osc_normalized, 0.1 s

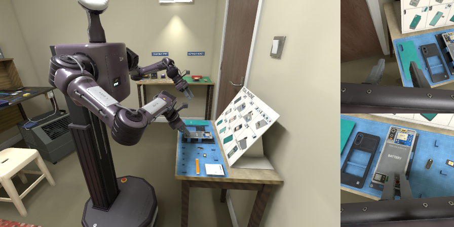R 455 90 58, 52 29 -80, 49 -87 1, 9. L 432 377 166, 63 -9 -77, -14 -99 0, 50. Base. Camera 559 -687 535, -23 88 -42, 97 24 -2

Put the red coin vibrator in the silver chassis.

[-0.003, 0.000, -0.011, 0.000, 0.000, 0.000, 0.85, 0.000, 0.000, 0.000, 0.000, 0.000, 0.000, 0.10, 0.000, 0.000, 0.000]
